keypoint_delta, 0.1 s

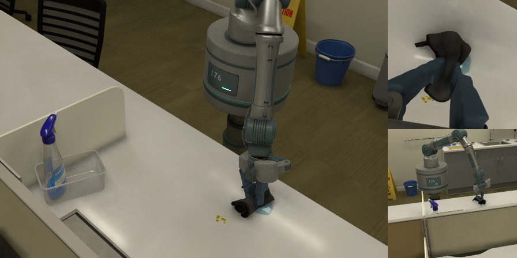R 238 1000 1002, 9 99 -6, 72 -11 -69, 15. Camera 1022, 3 60 80, 100 -5 0

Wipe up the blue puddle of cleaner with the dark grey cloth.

R515502486512498489491501509
